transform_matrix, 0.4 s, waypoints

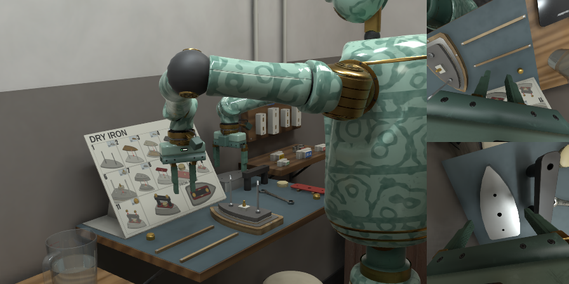R 594 -266 67, 0 1 -100, -98 17 0, 110. L 466 220 137, -1 -1 -100, 71 71 -1, 33. Base. Camera -249 1285 525, 49 -84 -21, -87 -50 -3
right matrix: -0.174 -0.985 -0.002 0.594 -0.985 0.174 0.010 -0.266 -0.010 0.004 -1.000 0.067; gripper: 0.110
left matrix: -0.708 0.706 -0.012 0.466 0.706 0.708 -0.007 0.220 0.003 -0.014 -1.000 0.137; gripper: 0.033
base: 0.000 0.000 0.000

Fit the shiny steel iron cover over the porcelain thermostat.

right matrix: -0.174 -0.985 -0.002 0.594 -0.985 0.174 0.010 -0.266 -0.010 0.004 -1.000 0.066
left matrix: -0.992 0.126 -0.010 0.489 0.126 0.992 0.001 0.267 0.010 -0.001 -1.000 0.149; gripper: 0.034
